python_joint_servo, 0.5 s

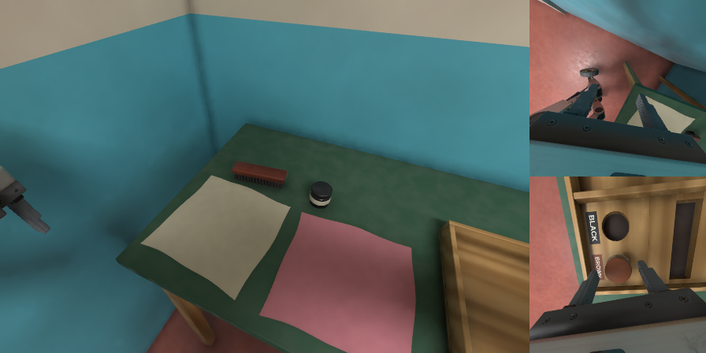R joints 71 131 -100 99 -70 68 -115, 86 -592 81, 4 16 -99, 97 -26 0, 69. L joints 99 93 -96 128 92 -93 -69, 301 369 158, 0 0 -100, 97 -26 0, 69. Torso joints 419. Base. Camera 122 0 476, 72 0 -69, 1 -100 0
right.servo_j([1.236, 2.294, -1.745, 1.729, -1.229, 1.186, -2.002])
right.gripper.move(0.069)
left.servo_j([1.732, 1.624, -1.673, 2.242, 1.599, -1.617, -1.210])
left.gripper.move(0.069)
torso.move(0.419)
base.move(0.000, 0.000, 0.000)

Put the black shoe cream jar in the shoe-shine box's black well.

right.servo_j([1.132, 2.248, -1.545, 2.036, -1.312, 1.163, -1.598])
left.servo_j([1.730, 1.624, -1.674, 2.242, 1.598, -1.615, -1.211])
